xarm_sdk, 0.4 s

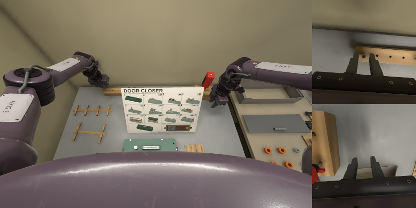R 496 -338 121, 0 0 -100, -100 -1 0, 30. L 655 352 82, 21 1 -98, 1 -100 -1, 25. Base. Head 0 60. Camera 124 0 769, 49 0 -87, 0 -100 0
right.set_servo_cartesian([496.3, -338.0, 121.1, 179.8, 0.1, -89.3])
right.set_gripper_position(230)
left.set_servo_cartesian([654.7, 352.4, 82.4, -179.7, -12.2, 0.4])
left.set_gripper_position(190)
base.move(0.0, 0.0, 0.0)
head.move(0.0, 60.1)

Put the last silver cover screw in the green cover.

right.set_servo_cartesian([496.4, -338.1, 121.0, 179.8, 0.1, -89.3])
left.set_servo_cartesian([653.0, 350.8, 81.9, -179.7, -12.2, 0.4])
base.move(0.1, 0.0, 0.0)
head.move(0.0, 60.0)
